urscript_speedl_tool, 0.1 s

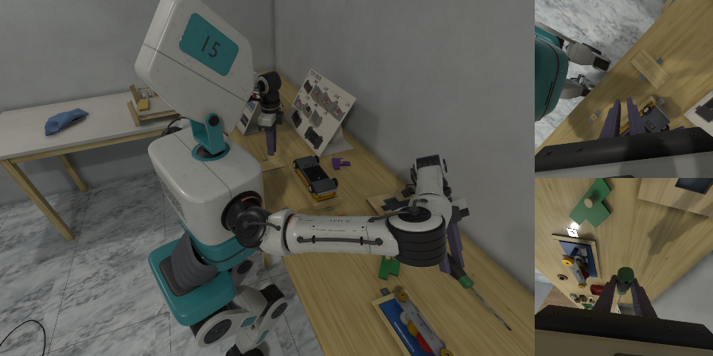R 448 638 380, 21 78 -60, 95 -1 32, 33. L -8 573 839, 0 100 0, 32 0 95, 15. Base. Camera 1506, -3 65 76, 100 5 0

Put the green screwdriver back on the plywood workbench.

speedl(in_tool([0.037, 0.029, 0.179, 0.00, 0.00, 0.00]), a=5) # right
rq_move(209) # right
speedl(in_tool([0.000, 0.000, 0.000, 0.00, 0.00, 0.00]), a=5) # left
rq_move(225) # left
set_base([0.000, 0.000, 0.00])
